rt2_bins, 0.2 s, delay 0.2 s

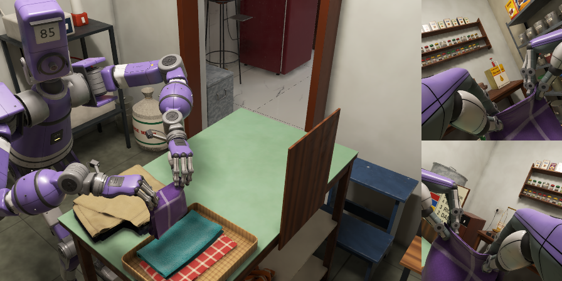R 681 -72 1011, 43 47 -77, 73 32 61, 0, tips 14 39 126, 21 53 126, 2 52 127, -13 47 121. L 682 28 1012, 43 -47 -77, -72 34 -61, 0, tips 17 -39 126, 22 -54 126, 4 -49 127, -13 -47 121. Base. Camera 1381 -619 1766, -55 63 -54, 76 65 -2

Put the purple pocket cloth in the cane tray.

0 147 128 123 128 126 127 254 128 128 128 128 128 128 128 128 128 128 128 128 146 128 124 128 126 129 255 128 128 128 128 128 128 128 128 128 128 128 128 128 128 128
